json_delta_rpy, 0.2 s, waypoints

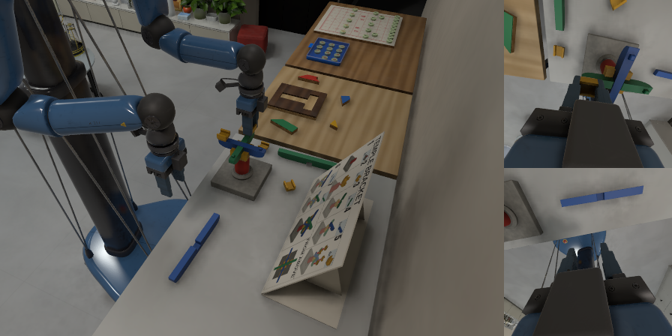R 277 -180 179, 0 0 -100, -19 -98 0, 46. L 412 99 164, 0 0 -100, -19 -98 0, 30. Base. Camera 590 -707 842, -14 68 -72, 97 22 2

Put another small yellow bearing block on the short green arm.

{"right": {"position": {"x": -0.6, "y": 0.3, "z": 0.1}}, "left": {"position": {"x": 0.1, "y": 0.0, "z": -0.3}, "grip": 0.61}}
